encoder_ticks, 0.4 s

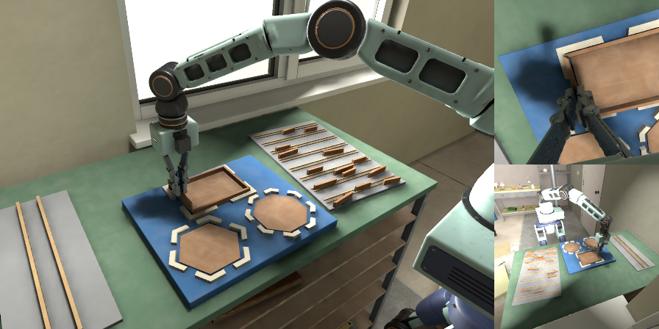R joints -18 69 18 51 -19 63 39, 632 289 77, 0 -1 -100, -9 -100 1, 5. Torso joints 414. Base. Camera -1 645 620, 61 -57 -55, -66 -75 4
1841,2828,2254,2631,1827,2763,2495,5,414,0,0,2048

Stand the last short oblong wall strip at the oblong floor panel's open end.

1842,2846,2252,2625,1826,2752,2491,0,414,0,0,2048
